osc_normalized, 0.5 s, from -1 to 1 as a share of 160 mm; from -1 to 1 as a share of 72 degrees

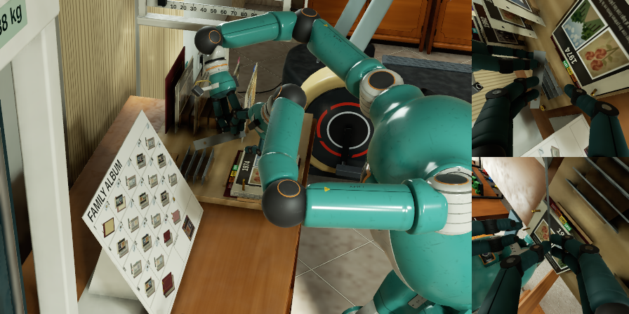R 439 -277 138, -26 54 -80, 38 -71 -60, 0, tips 0 -7 145, 12 7 146, -12 7 146. L 427 -201 157, 32 -58 -75, -42 62 -66, 39, tips 0 31 146, 12 -25 147, -12 -26 147. Base. Camera 691 1389 1104, -13 -84 -53, -99 12 5

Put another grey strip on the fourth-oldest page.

[-0.074, 0.036, 0.024, 0.025, 0.032, -0.046, 1.00, 0.000, 0.000, 0.000, 0.000, 0.000, 0.000, 0.000, 0.000, 0.000, 0.166, -0.036, 0.030, -0.081, -0.078, -0.102, 0.56, 0.000, -0.018, -0.002, 0.000, 0.006, -0.003, 0.000, -0.002, -0.003, 0.000, 0.000, 0.000]
